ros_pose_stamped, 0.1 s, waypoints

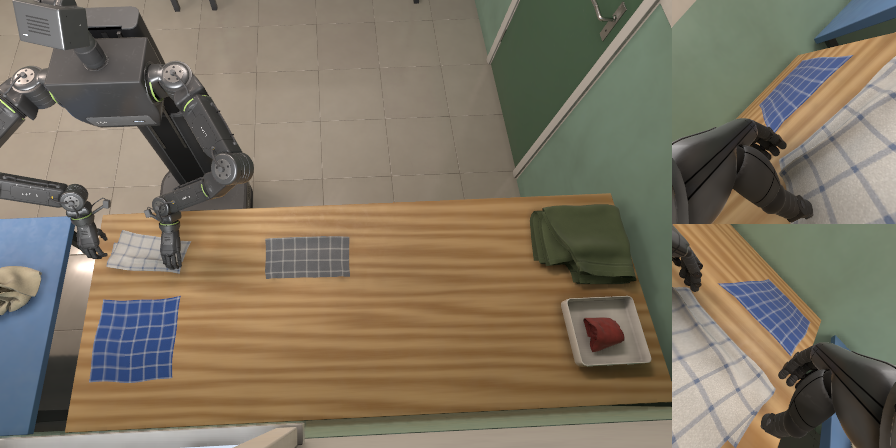R 454 -119 861, 0 0 -100, 100 7 0, 43, tips 12 11 104, 18 67 105, 3 67 105, -11 68 102, -23 70 92. L 482 97 811, 16 -1 -99, -98 8 -16, 64, tips 13 -1 105, 17 -79 106, 3 -78 106, -10 -78 102, -23 -79 90. Base. Camera 967 634 2217, -38 2 -92, 4 100 0
right_pose: {position: {x: 0.4542, y: -0.1189, z: 0.8611}, orientation: {x: 0.682, y: 0.731, z: 0.001, w: 0.002}}
right_gripper: {position: 0.0435}
right_thumb: {thumb_x: 0.0123, thumb_y: 0.0113, thumb_z: 0.1044}
right_index: {index_x: 0.0179, index_y: 0.0675, index_z: 0.1052}
right_middle: {middle_x: 0.0029, middle_y: 0.0672, middle_z: 0.1051}
right_ring: {ring_x: -0.0107, ring_y: 0.0681, ring_z: 0.1021}
right_little: {little_x: -0.0234, little_y: 0.0702, little_z: 0.0921}
left_pose: {position: {x: 0.4821, y: 0.0969, z: 0.8110}, orientation: {x: -0.674, y: 0.734, z: -0.059, w: 0.054}}
left_gripper: {position: 0.0644}
left_thumb: {thumb_x: 0.0129, thumb_y: -0.0014, thumb_z: 0.1050}
left_index: {index_x: 0.0174, index_y: -0.0790, index_z: 0.1057}
left_middle: {middle_x: 0.0032, middle_y: -0.0778, middle_z: 0.1055}
left_ring: {ring_x: -0.0104, ring_y: -0.0782, ring_z: 0.1023}
left_little: {little_x: -0.0234, little_y: -0.0785, little_z: 0.0904}
base: {forward: 0.0000, left: 0.0000, turn_left: 0.000}

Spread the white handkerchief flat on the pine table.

right_pose: {position: {x: 0.4541, y: -0.1189, z: 0.8612}, orientation: {x: 0.682, y: 0.731, z: -0.003, w: -0.003}}
right_gripper: {position: 0.0431}
right_thumb: {thumb_x: 0.0125, thumb_y: 0.0115, thumb_z: 0.1044}
right_index: {index_x: 0.0179, index_y: 0.0677, index_z: 0.1053}
right_middle: {middle_x: 0.0030, middle_y: 0.0665, middle_z: 0.1051}
right_ring: {ring_x: -0.0107, ring_y: 0.0683, ring_z: 0.1021}
left_pose: {position: {x: 0.4622, y: 0.1185, z: 0.8125}, orientation: {x: -0.673, y: 0.732, z: -0.081, w: 0.073}}
left_gripper: {position: 0.0596}
left_thumb: {thumb_x: 0.0127, thumb_y: -0.0027, thumb_z: 0.1044}
left_index: {index_x: 0.0173, index_y: -0.0760, index_z: 0.1057}
left_middle: {middle_x: 0.0032, middle_y: -0.0728, middle_z: 0.1055}
left_ring: {ring_x: -0.0104, ring_y: -0.0742, ring_z: 0.1023}
left_little: {little_x: -0.0234, little_y: -0.0755, little_z: 0.0914}
base: {forward: 0.0000, left: -0.0005, turn_left: 0.000}
